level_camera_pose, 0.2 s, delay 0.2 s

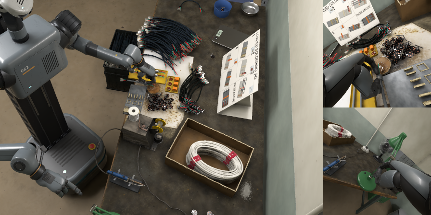R -329 1367 464, 23 96 -13, 85 -26 -46, 0, tips 35 77 94, 30 110 120, 6 40 64, -13 37 60. L -19 1534 1149, -15 98 -10, -99 -15 -1, 4, tips 17 -31 108, 25 -56 110, 6 -45 64, -14 -43 57. Base. Camera 2322, 4 84 54, 100 -4 0
R418842366523596487585474454000t500500500i500500500m500500500r500500500 L495884537485598490401485499004t500500500i500500500m500500500r500500500 B500500500

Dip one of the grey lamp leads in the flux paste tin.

Ri500500499 L508886549489599489401489498000t501492497i499507496m500500499r500500499
